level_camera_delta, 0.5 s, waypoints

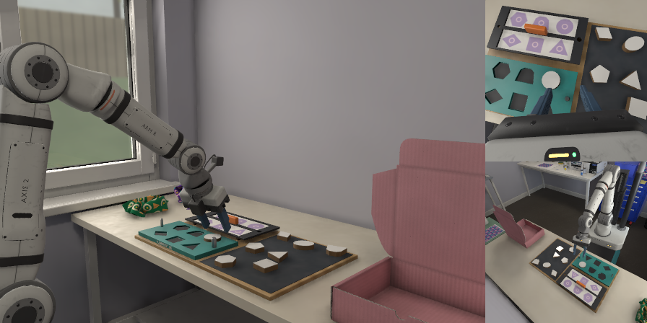R -73 339 1077, 26 87 43, 86 -1 -51, 54. Camera 417, 0 16 99, 100 1 0

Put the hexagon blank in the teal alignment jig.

R527514406499474501503
